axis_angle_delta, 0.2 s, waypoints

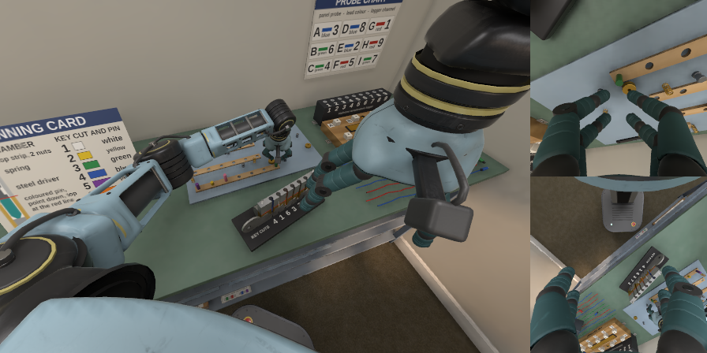R 282 -44 365, 0 0 -100, 0 100 0, 112, tips 19 -66 131, 19 66 131, -19 66 131, -19 -66 131. L 635 167 71, 33 10 -94, -30 95 0, 21, tips 18 19 131, 19 -19 131, -19 -18 131, -19 19 131. Base. Head 20 50. Camera 126 27 572, 60 22 -77, 34 -94 0

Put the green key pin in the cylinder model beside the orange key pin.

right position: 0.0 0.0 0.0
left position: 0.0 0.0 -0.9; rotation: 0.47 -0.60 -0.65 0.1; gripper: 2.1; thumb: 0.0 0.0 0.0; index: 0.0 0.1 0.0; middle: 0.0 0.0 -0.1; ring: 0.0 0.0 0.0
base: 0.0 0.0 0.0
